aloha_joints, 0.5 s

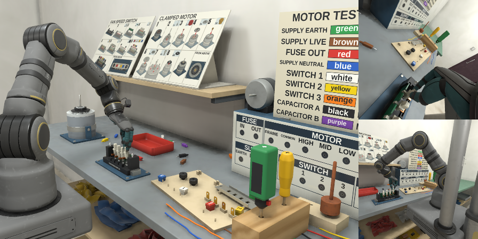R joints -49 31 -17 96 -21 77 135, 418 152 88, 1 2 -100, -4 -100 -2, 0, tips 13 31 104, 14 47 105, 6 37 53. Torso joints 503. Base. Camera -135 -810 442, 61 76 -23, 78 -63 0
[-0.863, 0.542, -0.292, 1.673, -0.358, 1.345, 2.351, 0.00, 0.013, 0.031, 0.104, 0.014, 0.047, 0.105, 0.006, 0.037, 0.053, 0.503, 0.000, 0.000, 0.000]

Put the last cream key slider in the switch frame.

[-0.862, 0.560, -0.291, 1.678, -0.357, 1.325, 2.361, 0.00, 0.015, 0.040, 0.101, 0.015, 0.037, 0.102, 0.006, 0.037, 0.053, 0.503, 0.000, 0.000, 0.000]
